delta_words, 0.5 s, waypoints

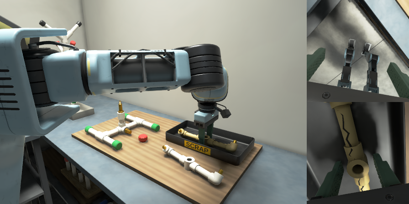R 193 393 748, 0 100 1, -66 0 -75, 53. L -518 182 754, 0 100 0, 99 0 -17, 110. Base. Camera 1235, -1 30 96, 100 4 0

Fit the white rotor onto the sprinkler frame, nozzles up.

R left 6 up 53 near 11 cw 1 L right 0
